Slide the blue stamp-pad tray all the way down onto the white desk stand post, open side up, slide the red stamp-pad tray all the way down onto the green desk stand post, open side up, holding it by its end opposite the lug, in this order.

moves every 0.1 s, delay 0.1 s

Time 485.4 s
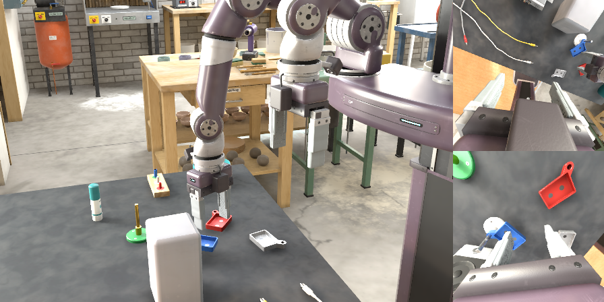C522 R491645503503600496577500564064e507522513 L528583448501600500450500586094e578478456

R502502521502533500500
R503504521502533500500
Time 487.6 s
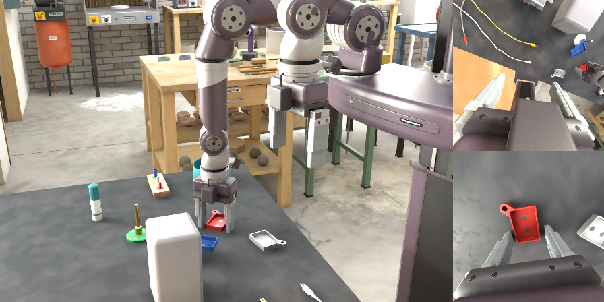C522 R492659520501600500593500462064e500533522 L528583448500600500450500586094e578478456

R501500500500500500460
R501501500500500500460
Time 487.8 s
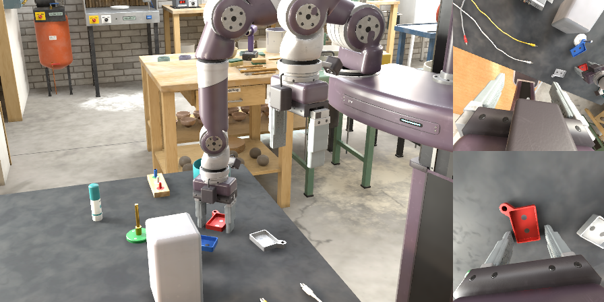C522 R492659520500600500593500462064e500533522 L528583448501600500450500586094e578478456

R501501500500500500460
R501501500500500500490
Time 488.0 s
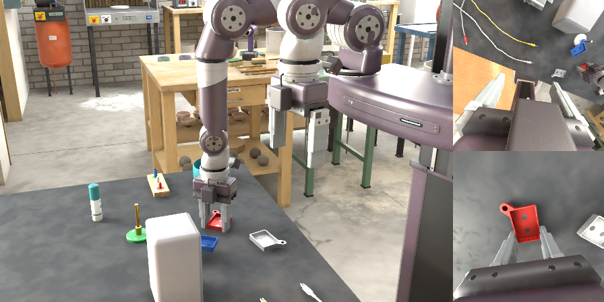C522 R492659520500600500593500462044e500533522 L528583448500600500450500586094e578478456

R501501500500500500490
R501501500500500500490
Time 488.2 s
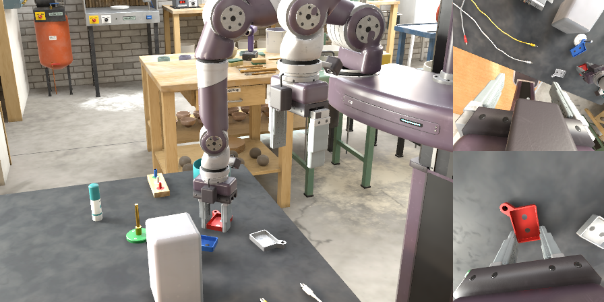C522 R492659520500600500593500462044e500533522 L528583448500600500450500586094e578478456

hold
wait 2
Re495498498
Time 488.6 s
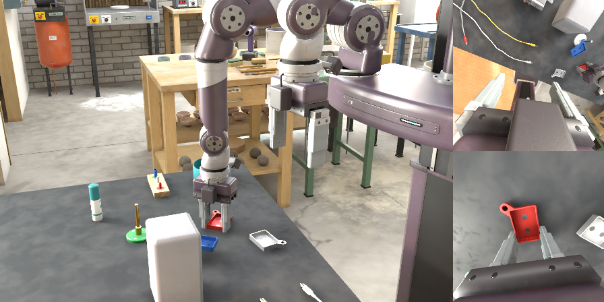C522 R492659520500600500593500463044e499533522 L528583448501600500450500586094e578478456

Re493497498
Re493497498
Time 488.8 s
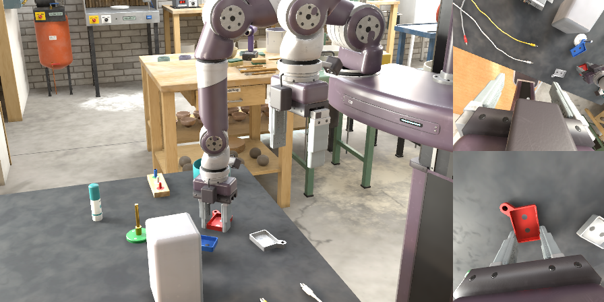C522 R492659520501600501593500462044e499533522 L528583448500600500450500586094e578478456

R501499501e493495498 Le501500500
R501495501e493492498 Le501501500
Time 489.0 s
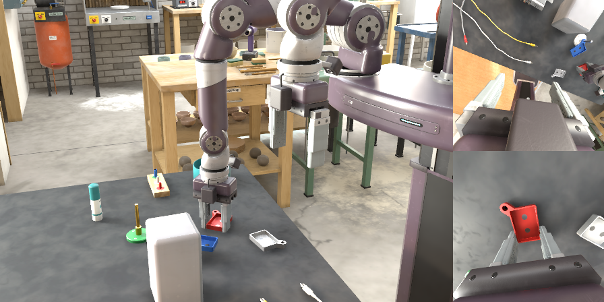C522 R492659520501600501593500462044e499533522 L528583448500600500450500586094e578478456

R500491499500497500500e498488499 Le501501500
R497488496499492500500e501487499
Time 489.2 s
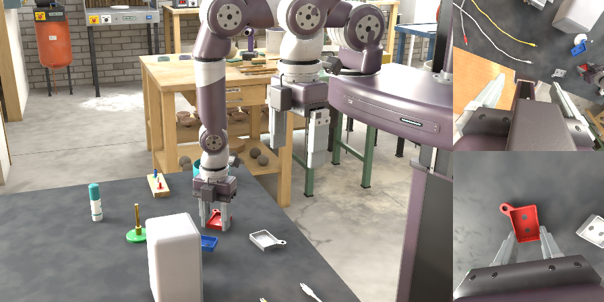C522 R492658520501600501593500463044e498532522 L528583448501600500450500586094e578478456

R495486494499489500500e501485498 Le501501500
R491484493500485500500e501484497 Le501501500
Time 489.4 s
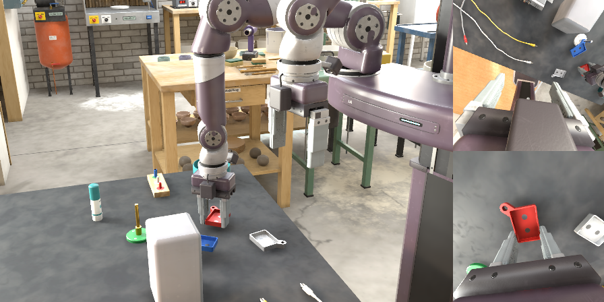C522 R491655519501600500595500468044e498529521 L528583448501600500450500586094e578479456

R482481490501478500500
R476479486501473500500
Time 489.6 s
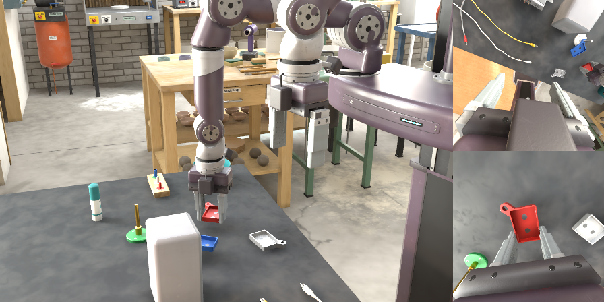C522 R489652517501600500598499479044e498526521 L528583448501600500450500586094e578479456

R472479485500470500500
R471479485500469500500
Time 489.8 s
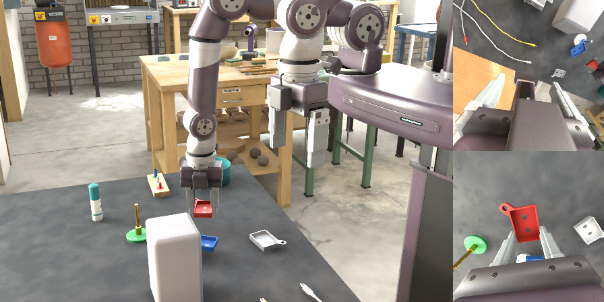C522 R483647514501600501600499500044e499523520 L528583448500600500450500586094e578479456

R472480486500469500500
R472482488500469500500
